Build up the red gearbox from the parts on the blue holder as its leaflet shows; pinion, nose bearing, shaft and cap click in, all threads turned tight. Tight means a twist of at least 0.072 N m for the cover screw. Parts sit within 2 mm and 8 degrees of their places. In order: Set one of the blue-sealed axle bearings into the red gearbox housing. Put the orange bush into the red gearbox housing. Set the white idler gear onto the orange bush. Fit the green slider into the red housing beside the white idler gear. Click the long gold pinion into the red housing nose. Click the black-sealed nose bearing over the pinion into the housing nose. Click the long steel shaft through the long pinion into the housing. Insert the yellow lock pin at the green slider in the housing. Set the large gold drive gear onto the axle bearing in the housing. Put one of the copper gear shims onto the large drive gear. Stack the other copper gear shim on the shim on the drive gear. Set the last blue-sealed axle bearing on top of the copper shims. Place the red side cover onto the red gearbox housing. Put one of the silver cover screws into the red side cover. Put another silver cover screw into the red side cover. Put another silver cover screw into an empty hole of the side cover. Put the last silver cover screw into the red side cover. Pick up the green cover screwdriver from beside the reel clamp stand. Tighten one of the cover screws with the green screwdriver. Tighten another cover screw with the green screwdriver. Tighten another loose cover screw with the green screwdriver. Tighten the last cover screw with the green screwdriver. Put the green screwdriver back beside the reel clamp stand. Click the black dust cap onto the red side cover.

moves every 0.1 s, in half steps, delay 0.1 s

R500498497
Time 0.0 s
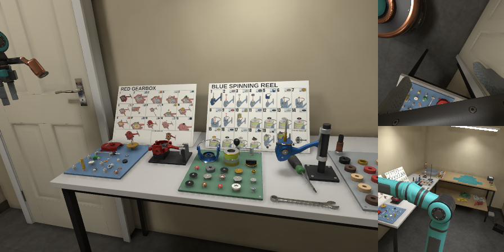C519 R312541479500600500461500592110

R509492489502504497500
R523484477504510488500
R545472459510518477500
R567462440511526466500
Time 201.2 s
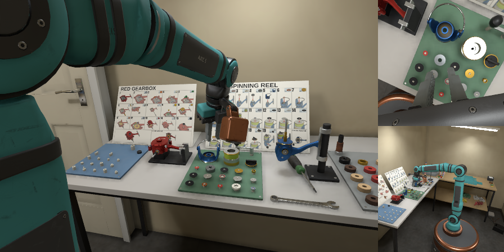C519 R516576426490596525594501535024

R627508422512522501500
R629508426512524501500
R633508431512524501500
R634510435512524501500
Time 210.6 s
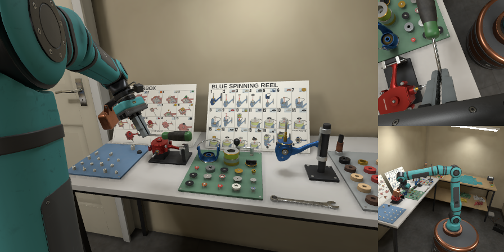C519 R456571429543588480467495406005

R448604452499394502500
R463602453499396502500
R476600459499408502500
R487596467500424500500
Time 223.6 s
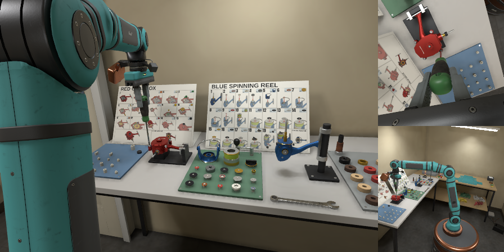C519 R452551462500600500445500416031

R500500497500644500500
R501500496500644500500
R501500496500646500500
R500500497500646500500
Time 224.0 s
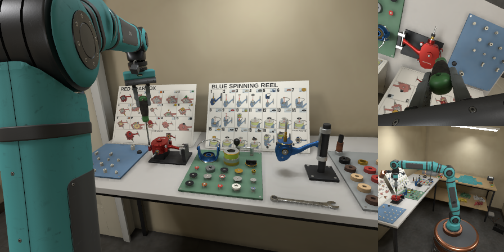C519 R452551462500600500402500479031

R500500497500646500500
R500500497500646500500
R500500497500646500500
R500500497500646500500
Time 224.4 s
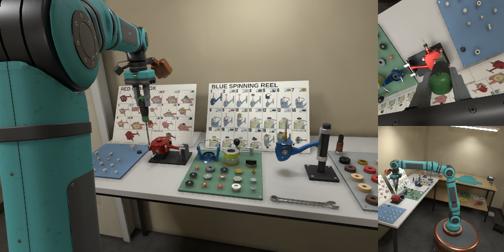C519 R452551462500600500417500555031

R500500497500644500500
R498500499500644500500
R498500499500646500500
R500500500500646500500
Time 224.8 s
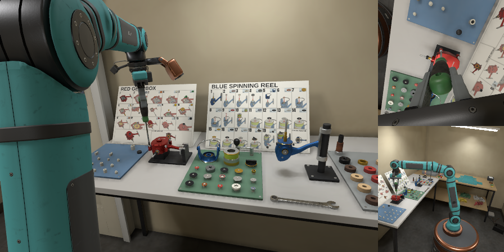C519 R451551462500600500481500598031

R501500498502646501500
R501500498502638501500
R501500498502602501500
hold
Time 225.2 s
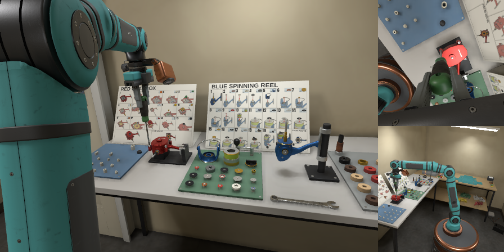C519 R451551462501600500557500582031

hold
hold
hold
hold
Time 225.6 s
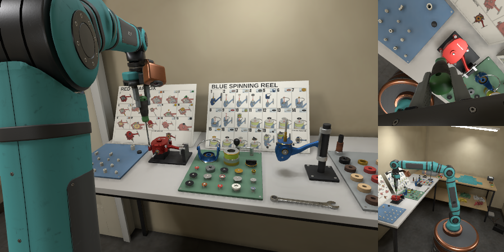C519 R451551462500600500575500566031

R501496498
R501492498502494501500
R501492498502456501500
R501492498502412501500
R500494497502378501500
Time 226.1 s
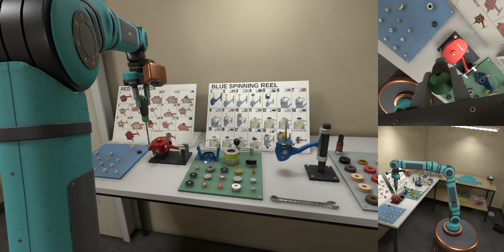C519 R451551462500600500572500570031

R500496497502364501500
R501496496501358498500
R502496497501356498500
R502496497500356500500
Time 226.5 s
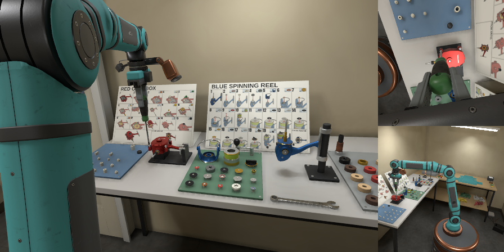C519 R451550462500600500510500600031

R501496498500356500500
R501498498502354501500
R501498498502354501500
R502496497502354501500
